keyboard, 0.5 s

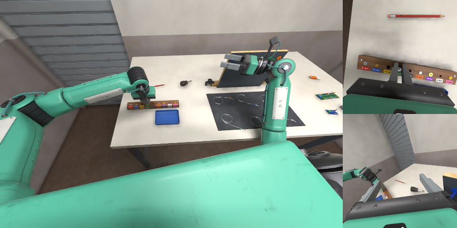R 248 288 502, -89 7 44, 45 19 87, 110. L -138 495 433, -2 96 26, 100 0 8, 11. Camera 531, 0 82 57, 100 0 0

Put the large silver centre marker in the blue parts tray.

L> d1 r9 x10
